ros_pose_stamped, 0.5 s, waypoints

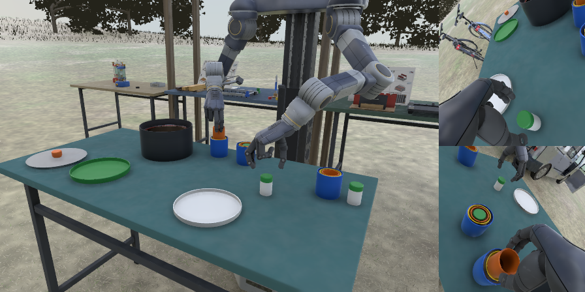R 379 -153 119, -1 0 -100, 85 53 -1, 41, tips 15 18 124, 24 74 125, 6 73 126, -10 43 56, -22 42 51. L 590 140 98, 0 0 -100, -41 91 0, 64, tips 15 -7 124, 23 -86 125, 6 -86 125, -10 -40 66, -21 -39 59. Base. Camera 1354 437 426, -81 -49 -32, -52 86 0
right_pose: {position: {x: 0.3786, y: -0.1530, z: 0.1187}, orientation: {x: -0.486, y: -0.874, z: 0.002, w: 0.003}}
right_gripper: {position: 0.0408}
right_thumb: {thumb_x: 0.0150, thumb_y: 0.0177, thumb_z: 0.1243}
right_index: {index_x: 0.0240, index_y: 0.0736, index_z: 0.1252}
right_middle: {middle_x: 0.0064, middle_y: 0.0734, middle_z: 0.1255}
right_ring: {ring_x: -0.0099, ring_y: 0.0427, ring_z: 0.0557}
right_little: {little_x: -0.0219, little_y: 0.0418, little_z: 0.0507}
left_pose: {position: {x: 0.5905, y: 0.1395, z: 0.0976}, orientation: {x: -0.210, y: 0.978, z: -0.001, w: 0.001}}
left_gripper: {position: 0.0642}
left_thumb: {thumb_x: 0.0152, thumb_y: -0.0069, thumb_z: 0.1243}
left_index: {index_x: 0.0234, index_y: -0.0861, index_z: 0.1253}
left_middle: {middle_x: 0.0065, middle_y: -0.0863, middle_z: 0.1252}
left_ring: {ring_x: -0.0100, ring_y: -0.0402, ring_z: 0.0658}
left_little: {little_x: -0.0210, little_y: -0.0393, little_z: 0.0592}
base: {forward: 0.0000, left: 0.0000, turn_left: 0.000}

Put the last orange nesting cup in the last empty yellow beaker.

right_pose: {position: {x: 0.3752, y: -0.1522, z: 0.0882}, orientation: {x: -0.487, y: -0.874, z: 0.001, w: 0.002}}
right_gripper: {position: 0.0261}
right_thumb: {thumb_x: 0.0161, thumb_y: 0.0360, thumb_z: 0.1204}
right_index: {index_x: 0.0228, index_y: 0.0644, index_z: 0.1236}
right_middle: {middle_x: 0.0062, middle_y: 0.0643, middle_z: 0.1224}
right_ring: {ring_x: -0.0100, ring_y: 0.0429, ring_z: 0.0556}
right_little: {little_x: -0.0212, little_y: 0.0409, little_z: 0.0514}
left_pose: {position: {x: 0.5904, y: 0.1395, z: 0.0976}, orientation: {x: -0.210, y: 0.978, z: -0.001, w: 0.001}}
left_gripper: {position: 0.0644}
left_thumb: {thumb_x: 0.0151, thumb_y: -0.0066, thumb_z: 0.1244}
left_index: {index_x: 0.0234, index_y: -0.0866, index_z: 0.1252}
left_middle: {middle_x: 0.0064, middle_y: -0.0873, middle_z: 0.1251}
left_ring: {ring_x: -0.0100, ring_y: -0.0402, ring_z: 0.0659}
left_little: {little_x: -0.0214, little_y: -0.0393, little_z: 0.0586}
base: {forward: 0.0000, left: 0.0001, turn_left: 0.000}
